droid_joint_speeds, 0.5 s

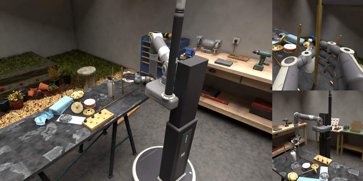R joints 26 68 -1 114 -37 -111 112, 606 26 194, 68 73 0, 71 -67 21, 6, tips 0 -17 175, 30 13 177, 0 13 178, -30 13 178. Torso joints 894. Base. Camera -718 991 1024, 66 -56 -51, -64 -77 3

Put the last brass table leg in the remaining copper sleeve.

[0.03, 0.02, 0.02, -0.06, -0.05, 0.05, 0.16, 1.00, 0.000, 0.000, 0.000, 0.000, 0.000, 0.000, 0.000, 0.000, 0.000, 0.000, 0.000, 0.000, 0.000, 0.000, 0.000, 0.000]
